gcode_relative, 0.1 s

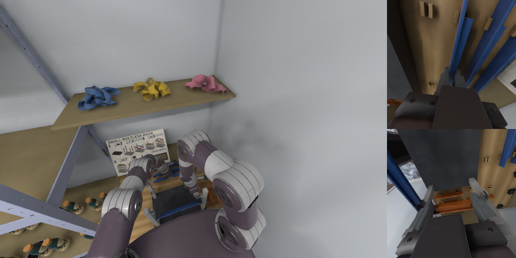R 318 -140 174, -1 -22 -98, 100 -1 -1, 91. L 517 -12 39, 1 -25 -97, 100 0 1, 15. Base. Camera 22 -26 981, 68 -23 -69, -32 -95 0

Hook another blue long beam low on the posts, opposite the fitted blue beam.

T1 G91 G1 X0.0 Y0.0 Z0.0 A0.0 B0.0 C0.0 S94.0
T2 G91 G1 X-2.6 Y0.9 Z16.2 A0.4 B-0.3 C-2.5 S0.2
